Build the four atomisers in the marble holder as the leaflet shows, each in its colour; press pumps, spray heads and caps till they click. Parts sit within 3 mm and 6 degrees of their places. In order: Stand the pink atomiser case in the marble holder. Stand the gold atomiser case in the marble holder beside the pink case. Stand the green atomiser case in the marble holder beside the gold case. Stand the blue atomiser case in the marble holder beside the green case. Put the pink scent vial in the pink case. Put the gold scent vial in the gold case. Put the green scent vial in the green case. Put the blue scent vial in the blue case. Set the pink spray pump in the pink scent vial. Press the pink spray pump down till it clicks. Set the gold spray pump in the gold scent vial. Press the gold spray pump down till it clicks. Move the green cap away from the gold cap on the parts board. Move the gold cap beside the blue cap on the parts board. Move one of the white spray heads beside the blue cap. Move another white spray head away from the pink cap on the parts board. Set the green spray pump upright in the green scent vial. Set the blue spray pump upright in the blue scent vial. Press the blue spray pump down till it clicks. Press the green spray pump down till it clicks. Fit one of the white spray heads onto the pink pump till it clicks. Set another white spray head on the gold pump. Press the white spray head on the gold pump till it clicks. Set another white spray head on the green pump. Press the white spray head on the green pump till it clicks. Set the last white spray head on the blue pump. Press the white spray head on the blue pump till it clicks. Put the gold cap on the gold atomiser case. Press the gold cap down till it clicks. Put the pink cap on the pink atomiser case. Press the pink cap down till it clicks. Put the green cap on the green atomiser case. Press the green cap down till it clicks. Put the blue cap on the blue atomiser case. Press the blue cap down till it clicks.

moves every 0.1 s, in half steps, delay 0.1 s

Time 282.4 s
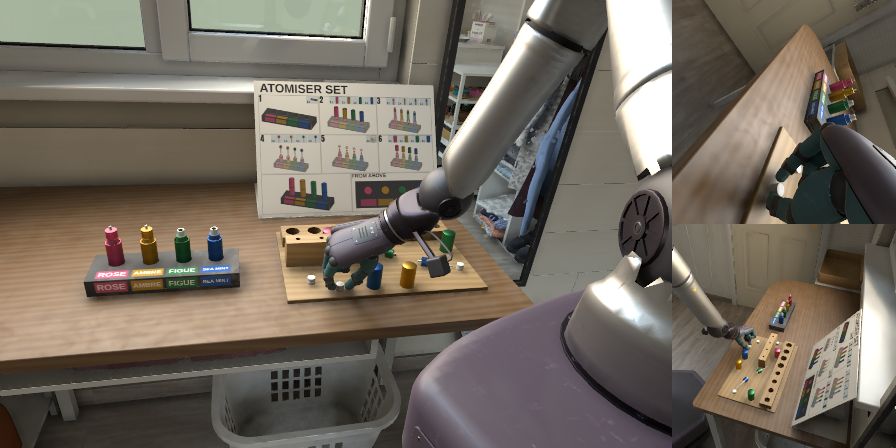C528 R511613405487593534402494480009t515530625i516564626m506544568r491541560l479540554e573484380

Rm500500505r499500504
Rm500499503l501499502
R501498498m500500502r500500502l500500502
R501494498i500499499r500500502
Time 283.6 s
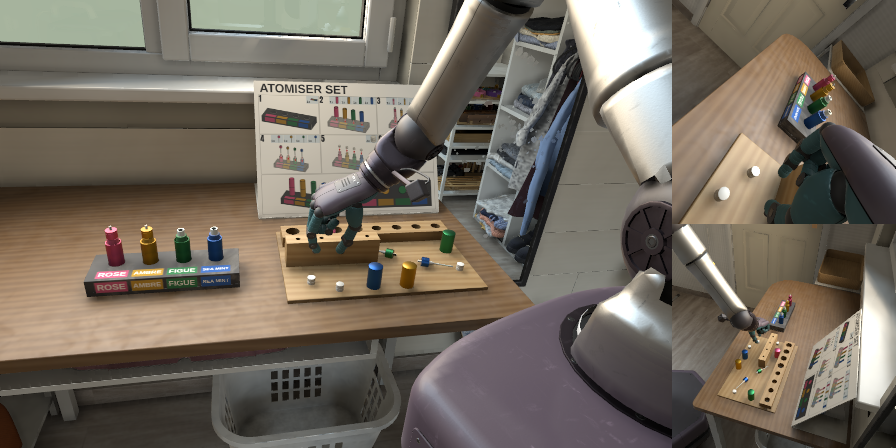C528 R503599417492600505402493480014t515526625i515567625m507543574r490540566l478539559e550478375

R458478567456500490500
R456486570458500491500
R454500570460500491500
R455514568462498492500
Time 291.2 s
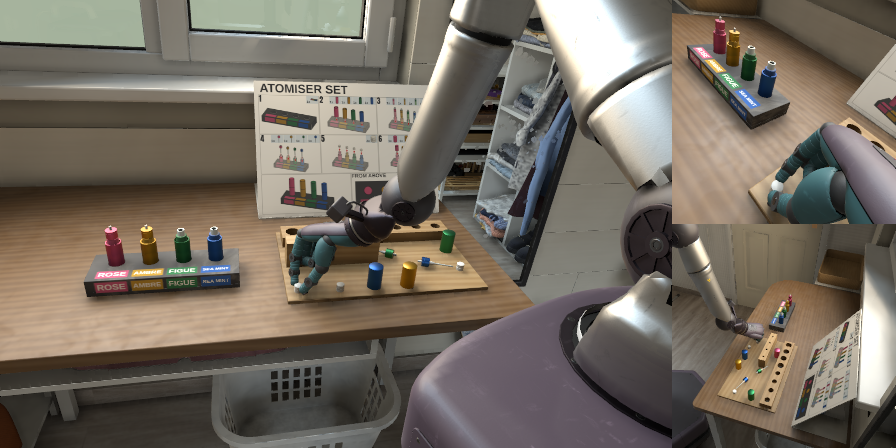C528 R494612404469593481434493575003t515535625i516560626m507545563r490543556l478542551e548483378

R503494499t500489499i499511499m500500502r500499502l500499501
R503490499500502500500m500499505r501497503l500500503
R508476501499508502500t500493500i500505500m500499504r500499505l500499504
R516460509497516501500t500498500m499499507r500499503l501497504
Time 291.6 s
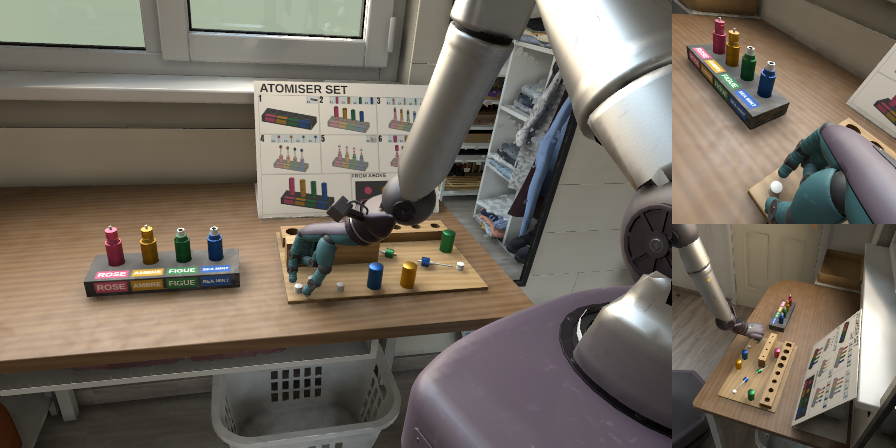C528 R494611404469593481435493576017t515525624i515570625m507544566r490541558l478541553e549482378

R540444528497532503500m499500506r500501505l501498505
R564440543495548502500m500500506r500499505
R585444556494562504500m500500502r500499505
R592454560494568504500m500500502r500500502l500500502
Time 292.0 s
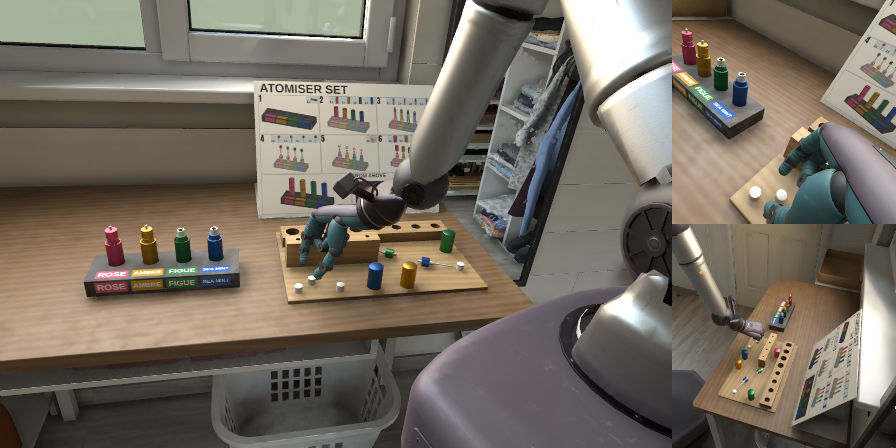C528 R502602410464592486453495588017t515524624i515570626m506543573r490541564l478539558e553473371

R593464562494570504500r500500501
R593472562494570504500
R593480562494570504500
R594490565495570502500
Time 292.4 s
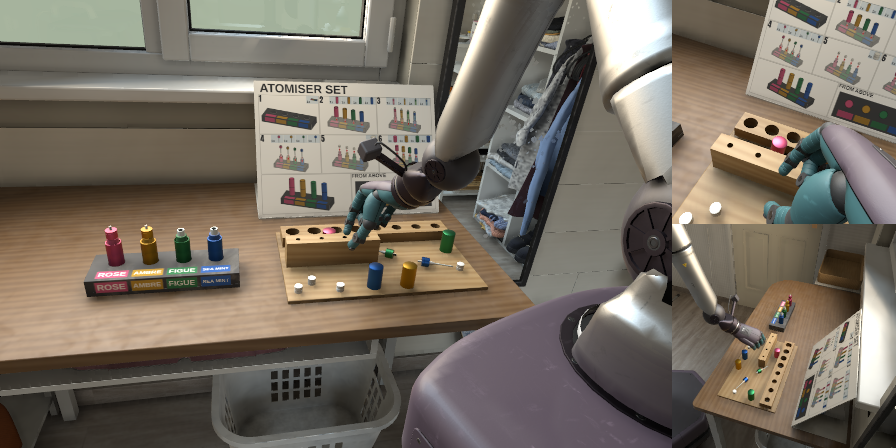C528 R518596422458591500495498600017t515524624i515570626m506543574r490540566l478539560e553468366

R590510563495564502500
R582530557495556502500
R554544537497538501500
R528546516e466540529
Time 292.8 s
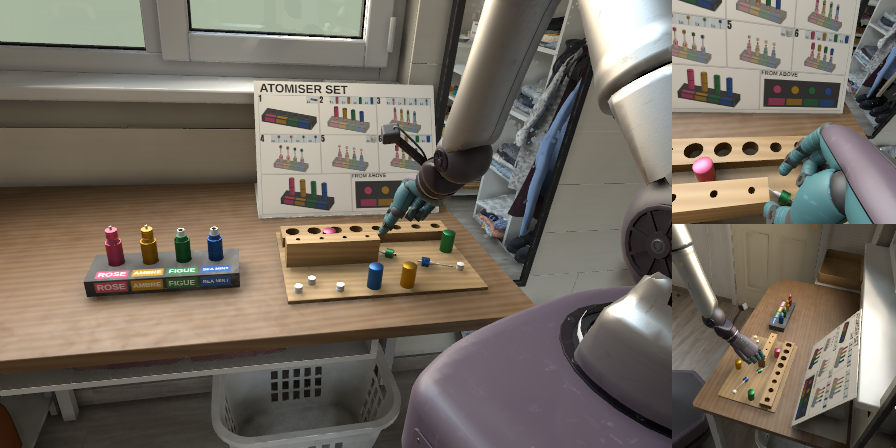C528 R534598433458590513533502594017t515524624i515570626m506543574r490540566l478539560e549471369

R507532503
hold
R501504498
R499500497500500500500
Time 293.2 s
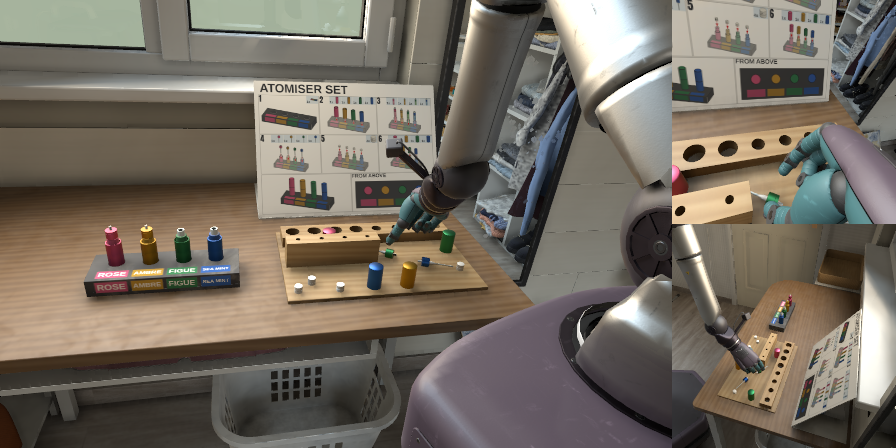C528 R536604435459590515538502593017t515524624i515570626m506543574r490540566l478539560e546475372

hold
R499500497
R499510497
R495524496
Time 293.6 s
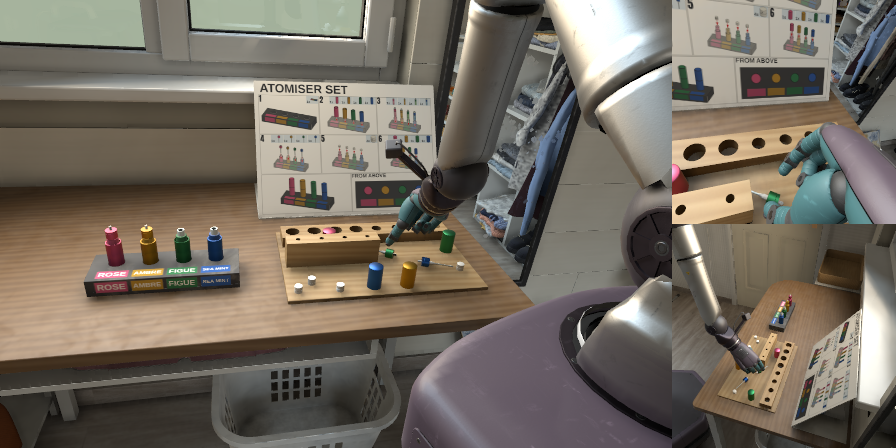C528 R536604434459590515538502593017t515524624i515570626m506543574r490540566l478539560e545475372

R494536498
R496540498
R501534498
R503526499
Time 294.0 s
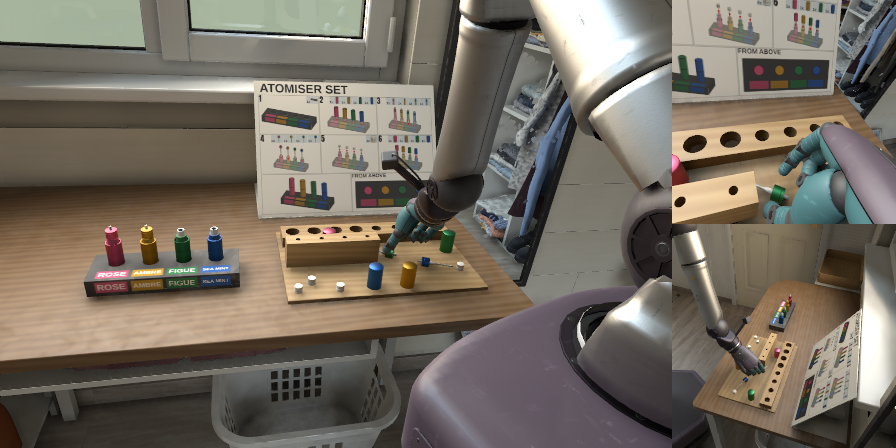C528 R535610434459590514538502593017t515524624i515570626m506543574r490540566l478539560e544481376

R503514499
hold
R501500498
hold
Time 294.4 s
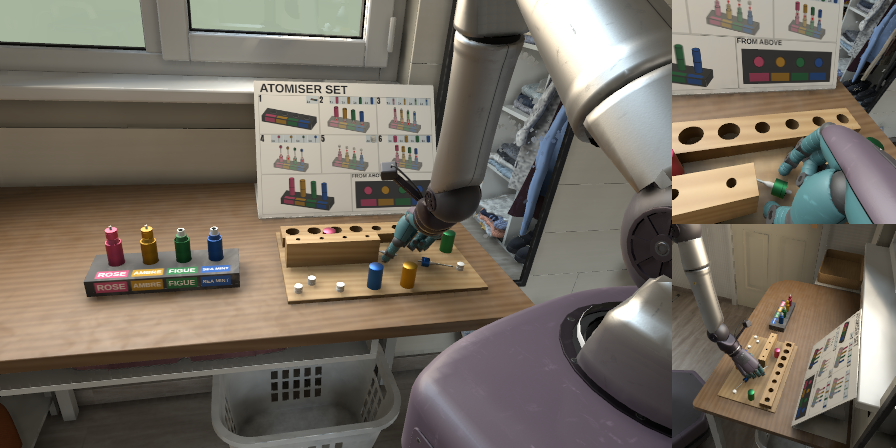C528 R535613434459590514538502593017t515524624i515570626m506543574r490540566l478539560e543483377

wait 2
Rt500506500i500493500
Rt500512500i501487500
hold
Rt500505499i500495498m500500499l501500499
Rt501507498i501492497m500500497r500500497l501500497
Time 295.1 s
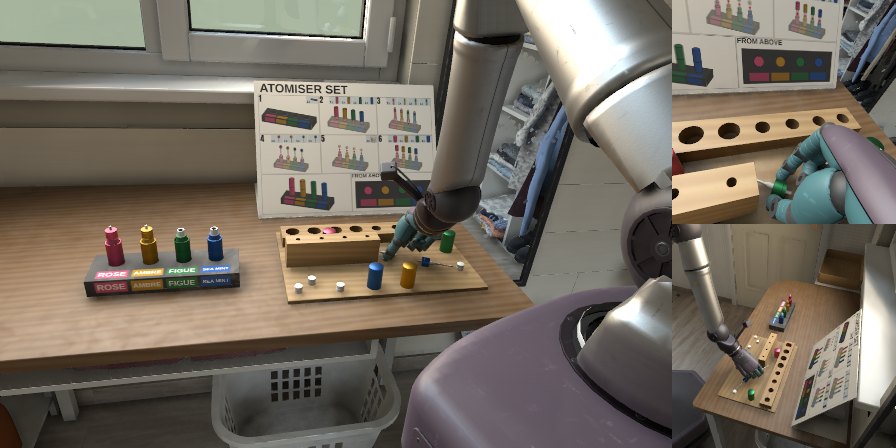C528 R535613434459590514538502593005t515532625i516561626m506543574r490540566l478539560e543483377

Rt501507497
R501494498t500509498i501492498m500500497r500500497
R501474498m500500497r500500497l501501497
R501446498m500500497
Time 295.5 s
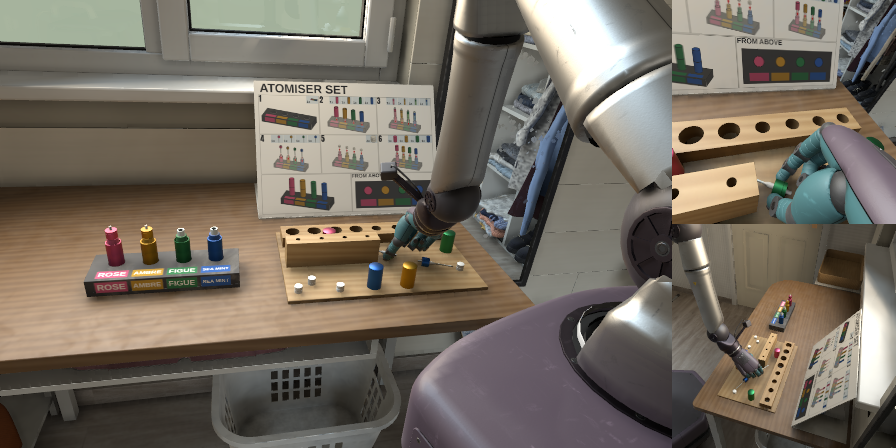C528 R535612434459590514538502593005t515532624i515561625m506544571r490540563l479539557e544481376

R500412500t501508498m500500497r500500497
R496390498501500498500m500500497r500500497l500500498
R472396494499496487500
R445416487500490474500m500500497r500501498l500500498
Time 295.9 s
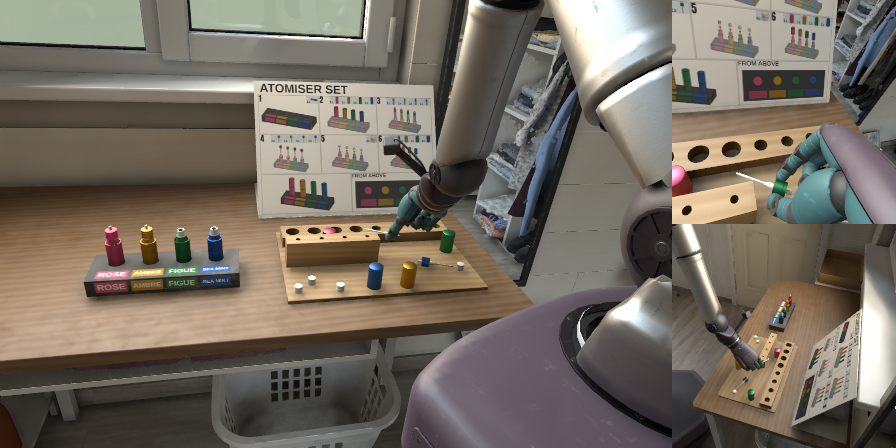C528 R535597434460591515538501593005t515533625i515561625m506544567r490540559l479540554e544468365

R420440483500486465500
R412454481499486462500
R411464483500486461500m500501498r499501499l500501499
R408468482500484459500
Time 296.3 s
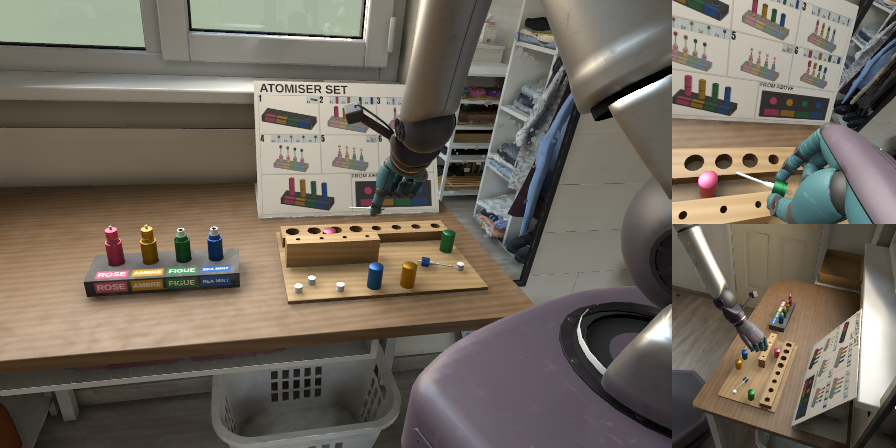C528 R522587431479597511530495595005t515533625i515561625m507544565r490541558l479540552e519467346

R400472480502480455500
R391472479502478451500r500501499l500501500
R380472476501476444500
R371474475501476437500
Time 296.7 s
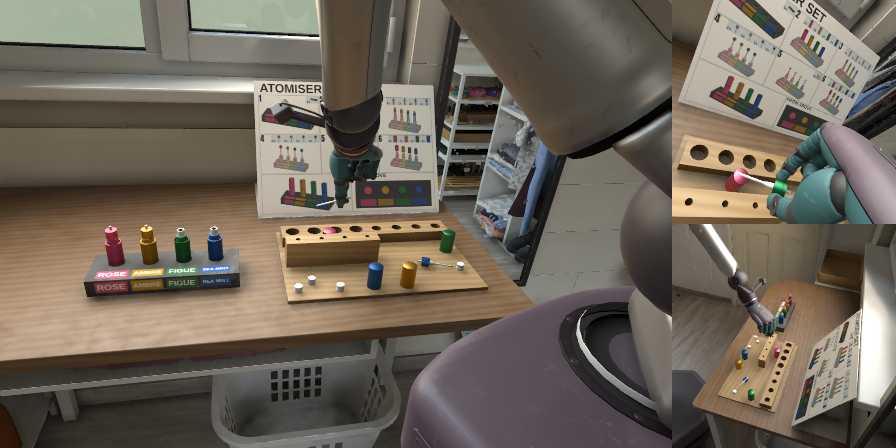C528 R505582428506599511516489598005t515533625i515561625m507545564r490542557l478541552e494480323

R364476471501474433500
R365480470502474431500
R366486468501474433500
R366490468501474433500
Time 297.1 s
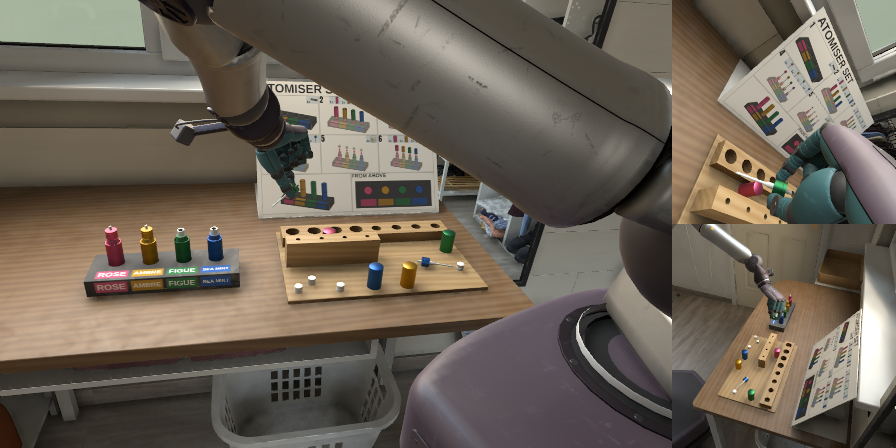C528 R481577423544589515494486599005t515533625i515561625m507545564r490542557l478542552e482500309

R365494470500474435500
R365498470499474436500
R367506470499476443500
R375516472501480448500
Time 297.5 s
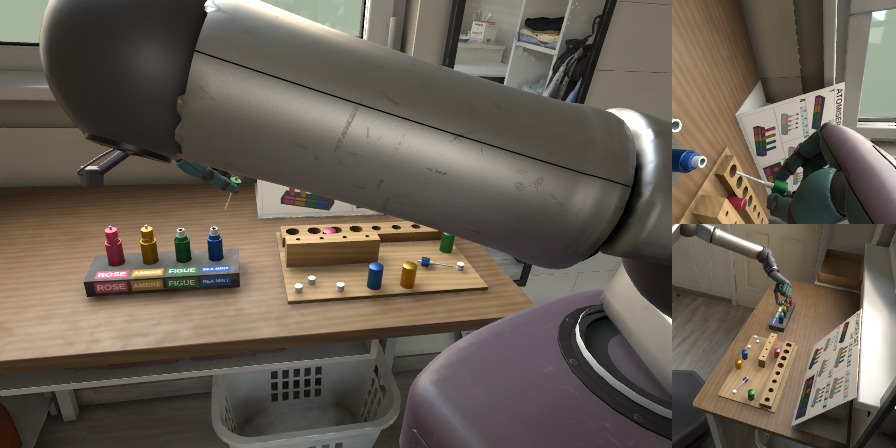C528 R457576418573564525473493596005t515533625i515561625m507545564r490542557l478542552e478517311

R406526476502484461500
R444536482500490476500
R476528490498494488500
R493514497500498496500
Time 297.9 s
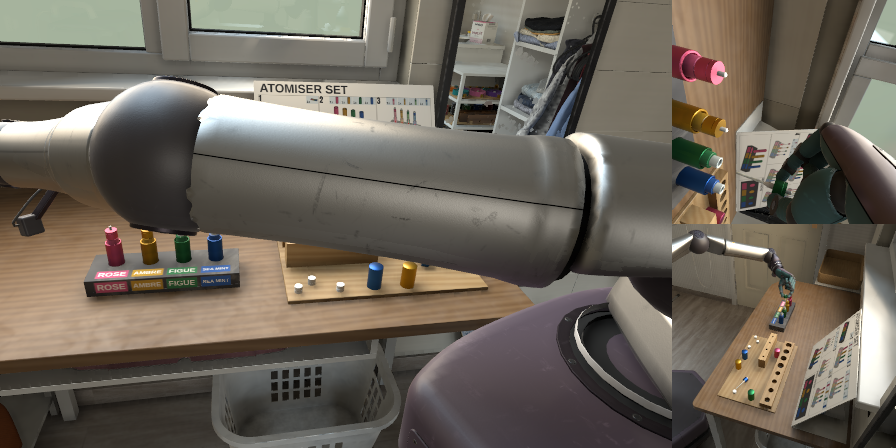C528 R442580415583546532464500593005t515533625i515561625m507545564r490542557l478542552e478530320

hold
hold
hold
R503502499501500503500
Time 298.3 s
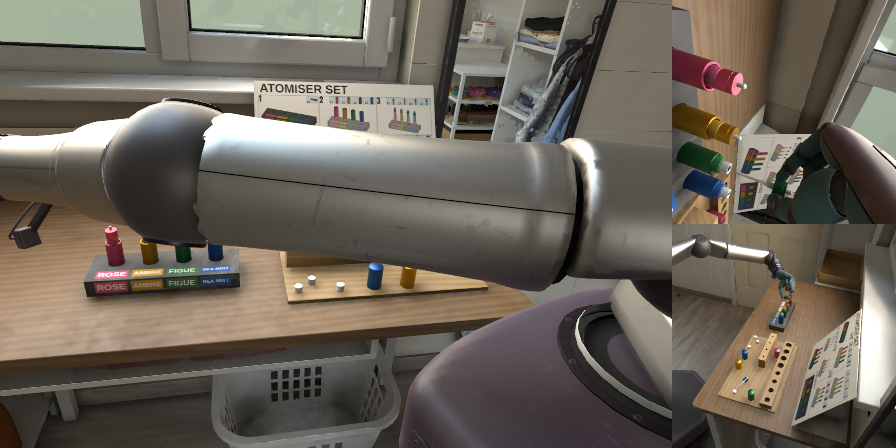C528 R441581414583545532463501593005t515533625i515561625m507545564r490542557l478542552e478531320

R501508498504500502500
R501512498
R503516499
R504518500
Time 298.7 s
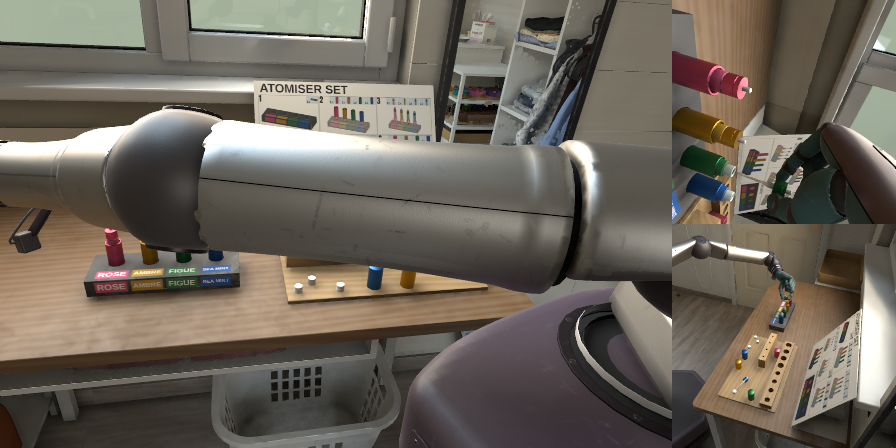C528 R441583414583545533463499593005t515533625i515561625m507545564r490542557l478542552e478533321

R504520500
R503514499
hold
hold
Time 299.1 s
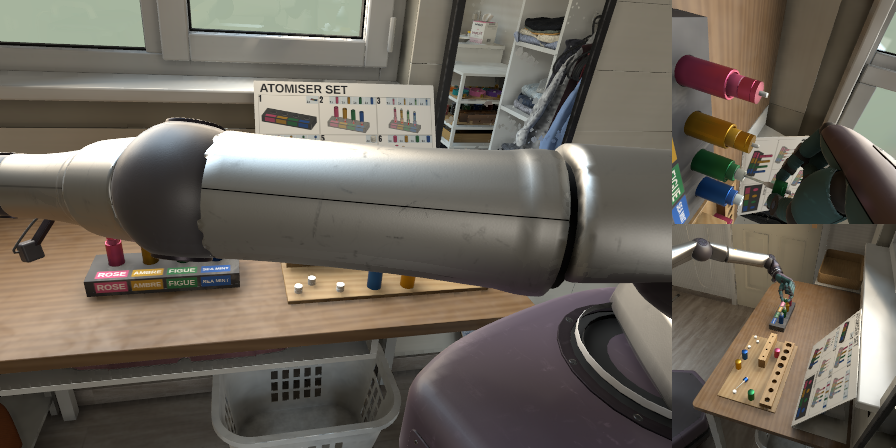C528 R441586415583545533463499593005t515533625i515561625m507545564r490542557l478542552e478535321

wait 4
R505498498
hold
hold
hold
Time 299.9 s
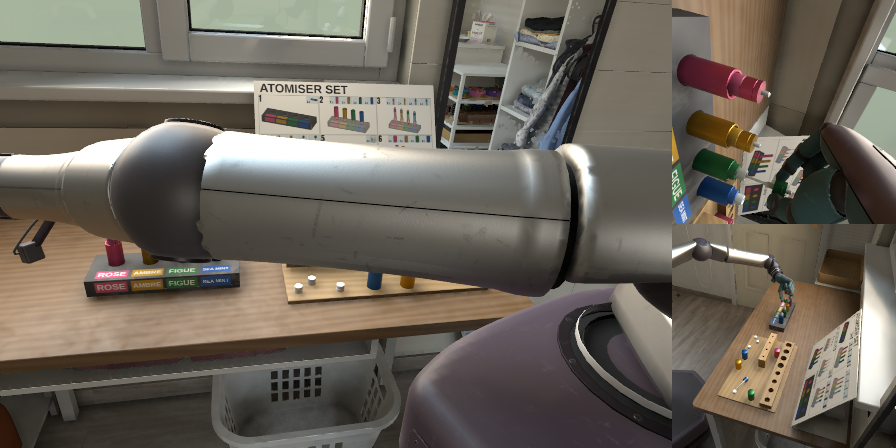C528 R441587414583545533463499593005t515533625i515561625m507545564r490542557l478542552e478535321

R503512499
R502524501
R502536501
R502534501
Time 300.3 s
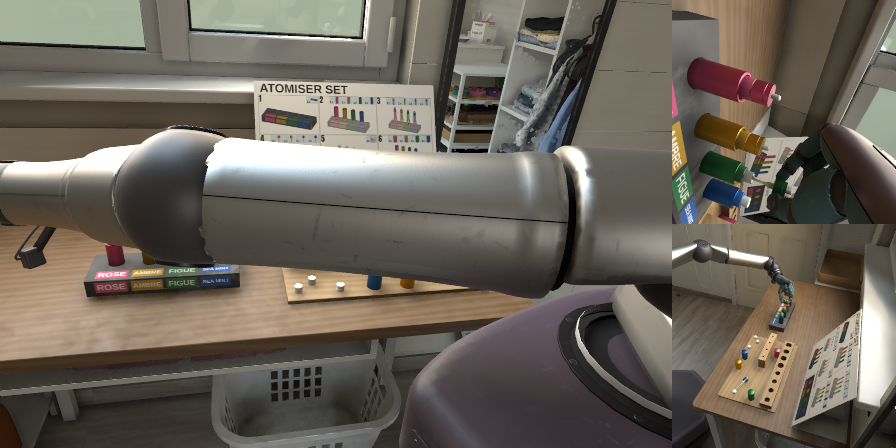C528 R441590414583545533463499593005t515533625i515561625m507545564r490542557l478542552e478537322

R504530500
R505522498
R503516497
R503514499
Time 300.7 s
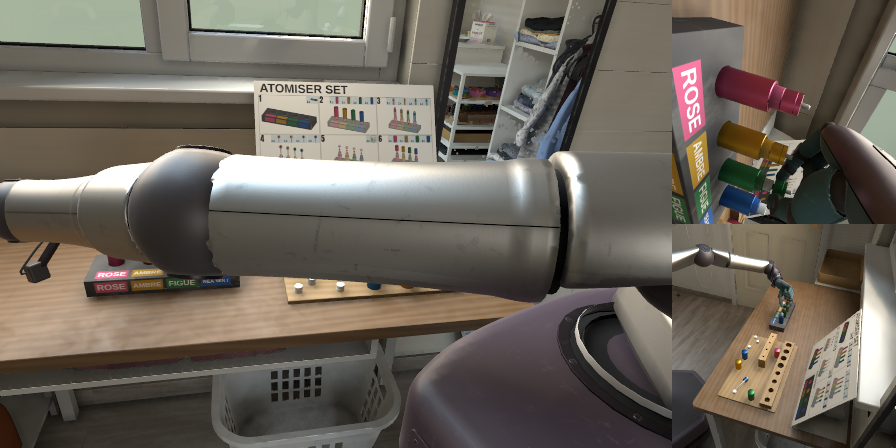C528 R441595414583545533464499593005t515533625i515561625m507545564r490542557l478542552e479541324

hold
hold
R503498499
hold
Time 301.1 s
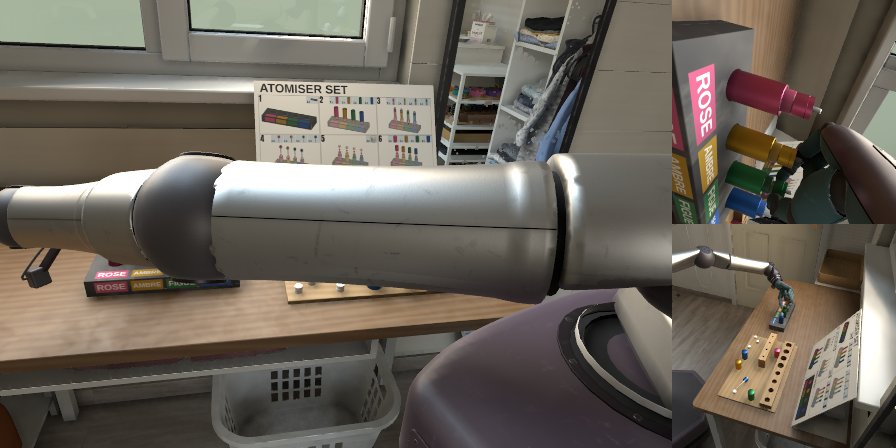C528 R441597415583545533463499593005t515533625i515561625m507545564r490542557l478542552e479542325

hold
Rt501504499i501496499
R503496499t501500500i500499500
Rt500498500i500502500
Rt499496500i499504500
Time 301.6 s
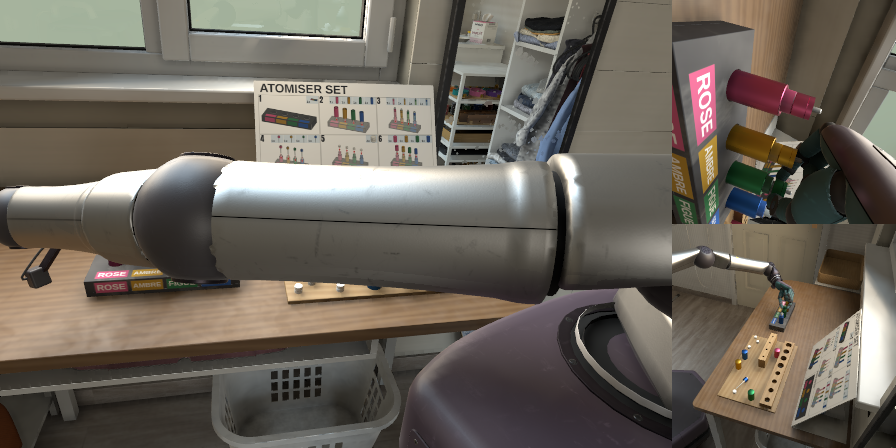C528 R441597414583545533463499593006t515532625i516561626m507545564r490542557l478542552e479542325

Rt499492500i499508500m500500502r500499502l500499501
Rm500498504r500499504l500498503
Rt500496500i500504500m500499503l500499503
Rm500499506r500497504l501499505
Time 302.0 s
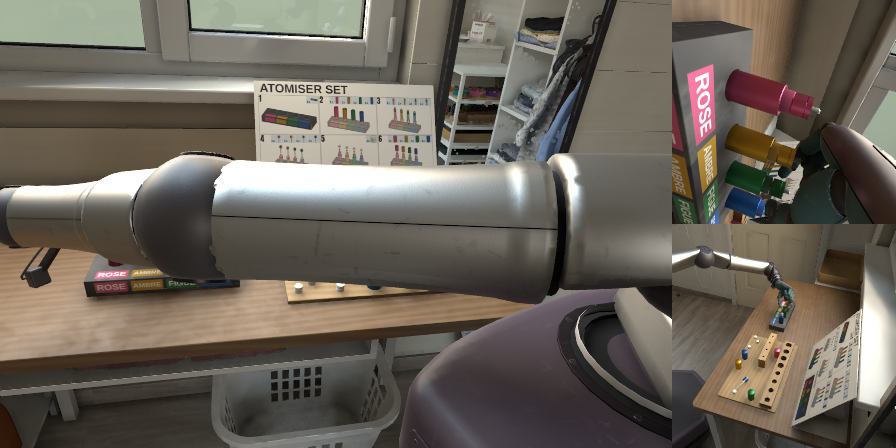C528 R441597414583545533463499593017t514524625i515569626m507544566r490541559l478540553e479542325

Rm500500505r500498504
Rm500501504l501499504
R504496500m500500502r500500502
Rm500500502r500500502
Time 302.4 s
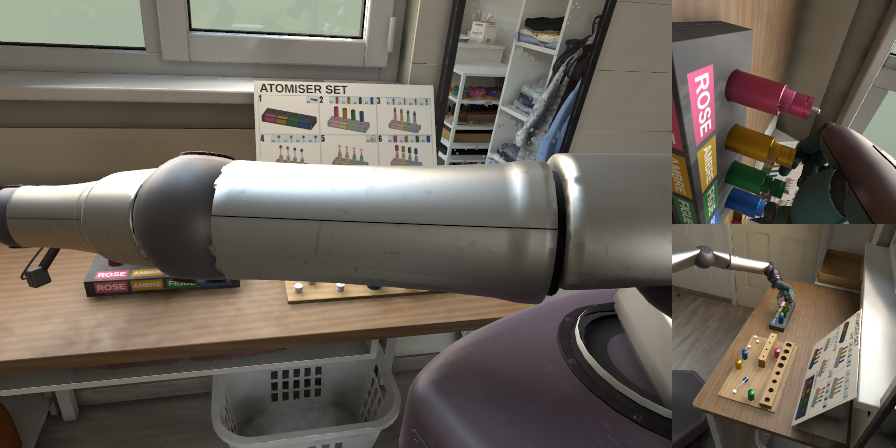C528 R441597414583545533463499593017t515524625i515569626m507544571r490539564l479539558e479542325

R504484500r500501501l500500501
R507466499m500500502r500501501
R527452503500502504500r500501501
R560454507498506510500e487438440
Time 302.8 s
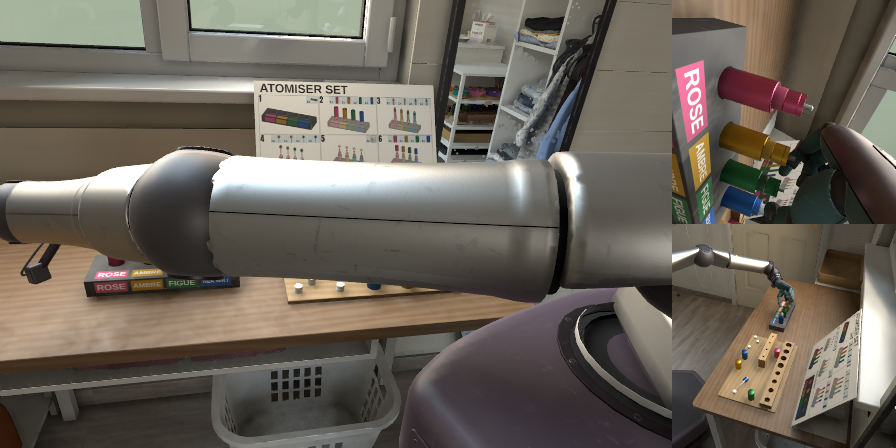C528 R441593415583545533464499593017t515524625i515569626m507543573r490540565l479539559e478537322

R596462511497510516500
R621474513498514521500
R633484514496516524500
R641492518497516527500
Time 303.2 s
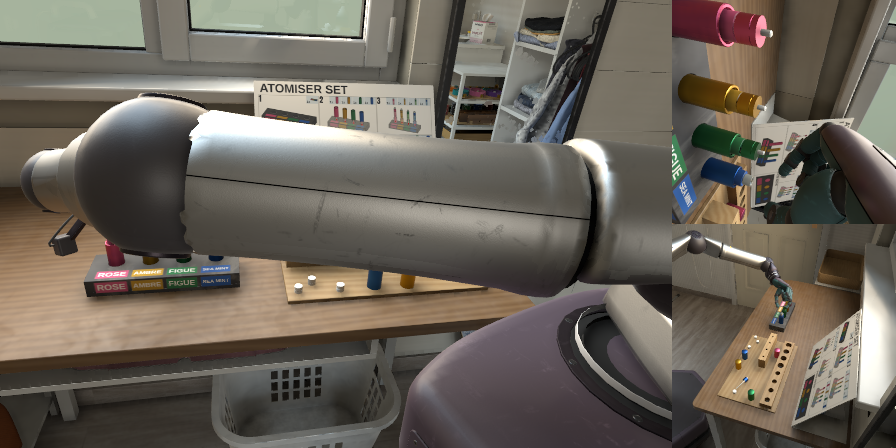C528 R458587417580554527470497595017t515524625i515569626m507543574r490540566l479539560e477524310

R641498518496516529500
R641500518496518529500
R641502518496518529500
R641504518496520529500
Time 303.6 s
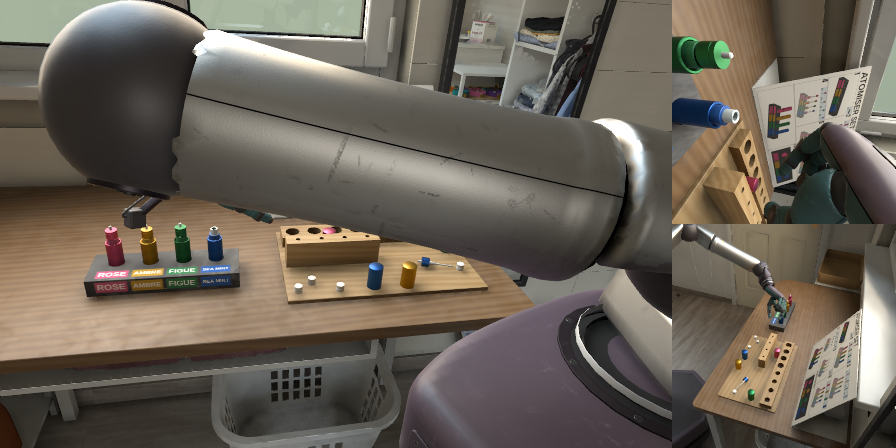C528 R482588420571568517481495598017t515524625i515569626m507543574r490540566l479539560e479512309

R641508518495520531500
R641510518495520531500
R640512519495518531500
R639514517496518529500
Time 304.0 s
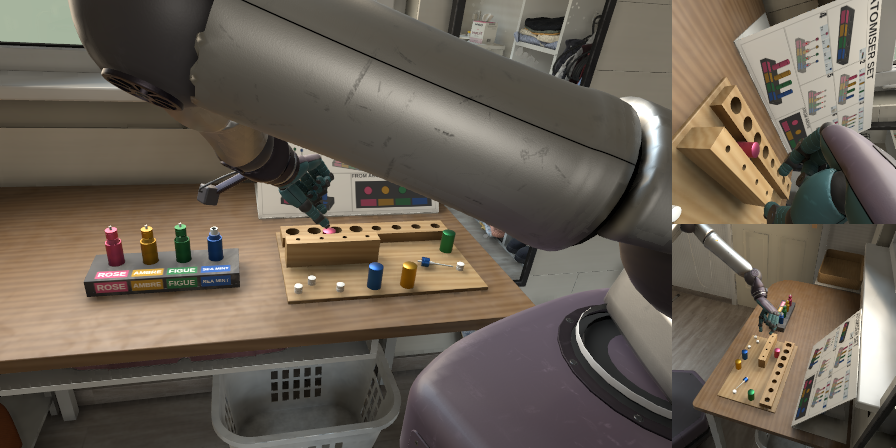C528 R507590423558581507494495600017t515524625i515569626m507543574r490540566l479539560e483500318

R639516517496518529500
R639520517497516527500
R636526518498516525500
R630534517499514523500
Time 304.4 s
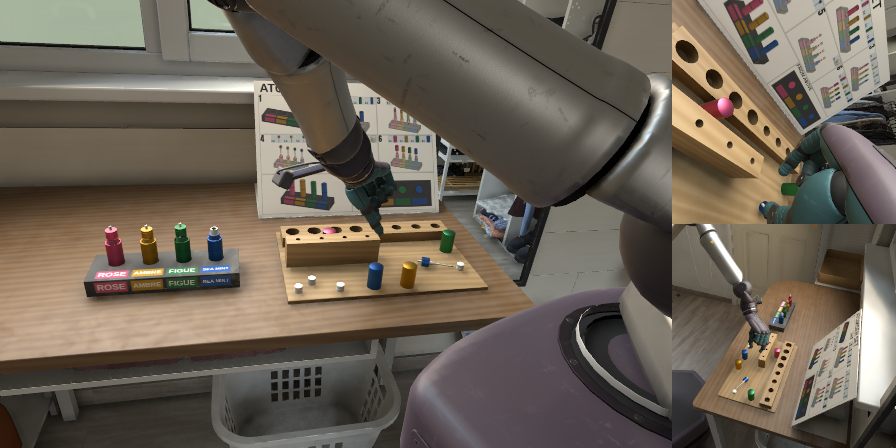C528 R531594426544590500505498600017t515524625i515569626m507543574r490540566l479539560e493489336

R612538514498512521500
R579542508498508514500
R544538504498506510500
R520524500
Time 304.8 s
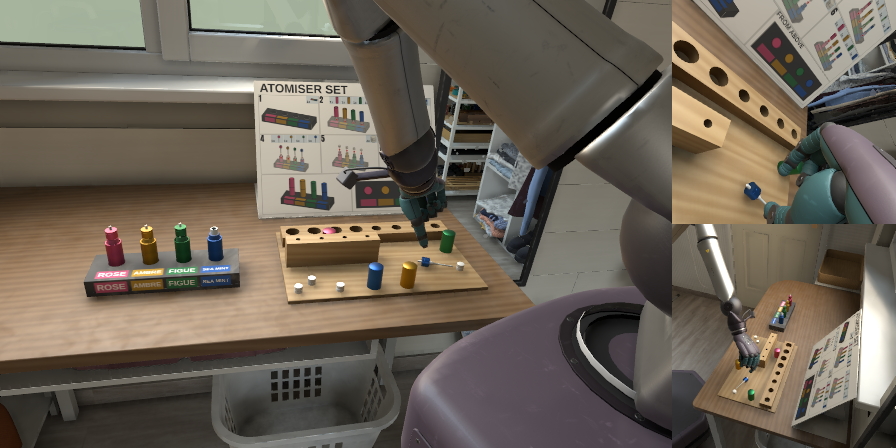C528 R549601428533594496512500599017t515524625i515569626m507543574r490540566l479539560e504486352

R506510501
hold
hold
hold
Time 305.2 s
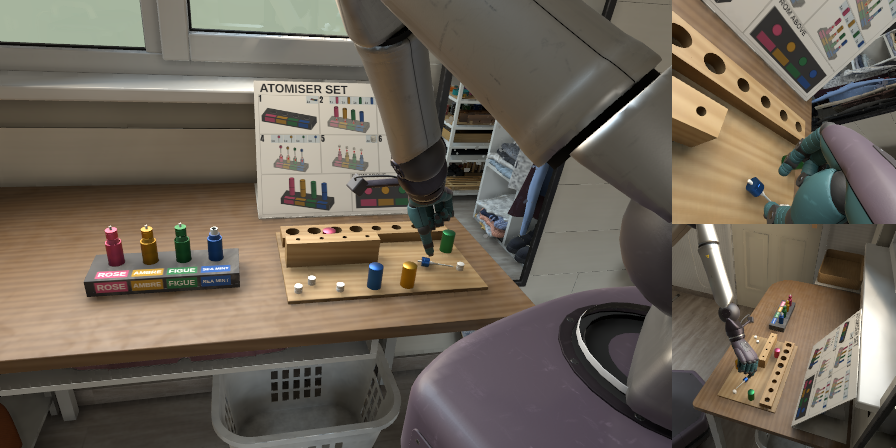C528 R550604428532595495513501599017t515524625i515569626m507543574r490540566l479539560e505486354

hold
R502510501500502500500
R504524502497504501500
R504536502
R504540502
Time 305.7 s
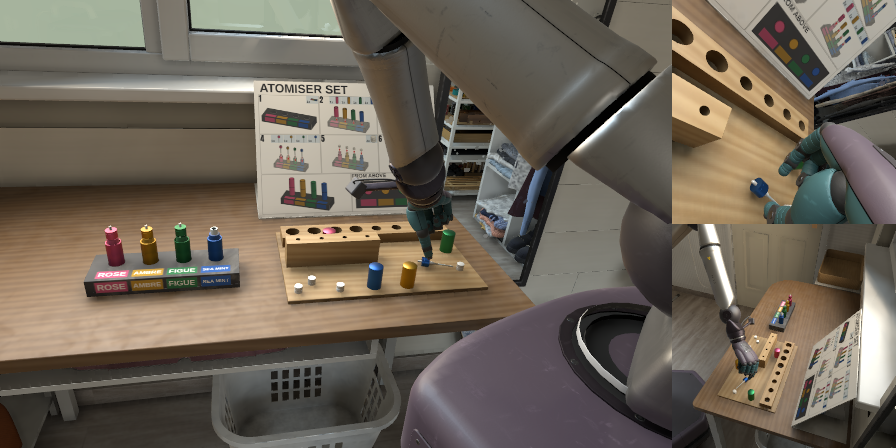C528 R550607429531595493515502599017t515524625i515569626m507543574r490540566l479539560e505489356

R502534501
R501526498
R501514498
hold
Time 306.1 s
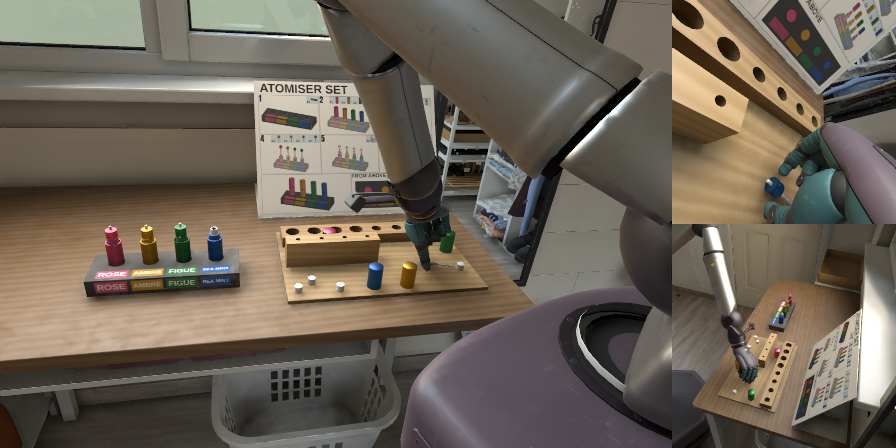C528 R550613429531595493515502599017t515524625i515569626m507543574r490540566l479539560e503494358

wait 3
Rt500507500i500493500
Rt500504499i500495499
Rt501508498i501492498m500500499r500500499l500500499
Rt500505500i500494500m499500500r500500501l501500500
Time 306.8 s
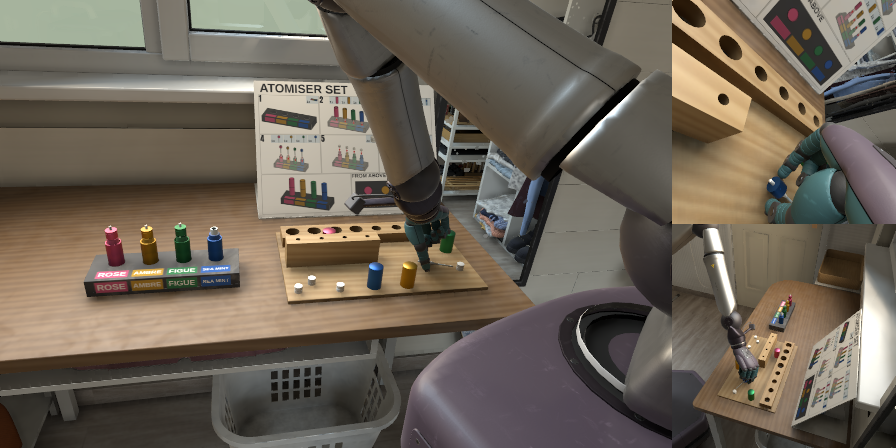C528 R550613429531595493515502599010t515529624i515564625m507543574r490540566l479539560e503494358

Rt500502501i500497501r500500501
Rt500497501i500502501
Rt501502499i501498498r500500499l500500499
Rt501505498i501495498m500500497r500500497l500500497
